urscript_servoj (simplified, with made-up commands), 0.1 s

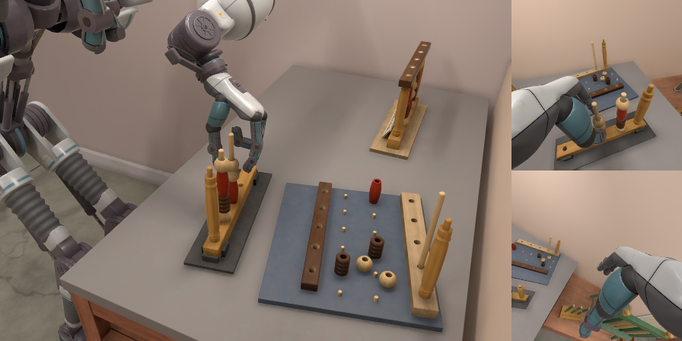R joints 131 64 -50 105 -98 107 -145, 644 -391 512, 0 0 -100, 100 0 0, 119, tips 21 -14 152, 30 130 154, 6 130 155. L joints 134 36 -105 130 52 -72 123, 631 -43 142, 4 -37 -93, -97 -22 5, 24, tips 21 -27 153, 22 -88 155, 9 -54 89. Torso joints 375. Base. Camera 1012 -674 627, -38 73 -57, 89 46 0
right: servoj([2.2809, 1.1208, -0.8773, 1.8351, -1.7108, 1.8645, -2.5220])
right: rq_move(0)
right: set_thumb([0.021, -0.014, 0.152])
right: set_index([0.030, 0.130, 0.154])
right: set_middle([0.006, 0.130, 0.155])
left: servoj([2.3405, 0.6306, -1.8336, 2.2630, 0.9125, -1.2624, 2.1544])
left: rq_move(204)
left: set_thumb([0.021, -0.027, 0.153])
left: set_index([0.022, -0.088, 0.155])
left: set_middle([0.009, -0.054, 0.089])
set_torso([0.375])
set_base([0.000, 0.000, 0.0000])

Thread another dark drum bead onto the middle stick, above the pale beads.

left: servoj([2.3580, 0.6505, -1.8184, 2.2732, 0.9407, -1.2661, 2.1353])
left: rq_move(206)
left: set_thumb([0.021, -0.028, 0.153])
left: set_middle([0.009, -0.054, 0.091])
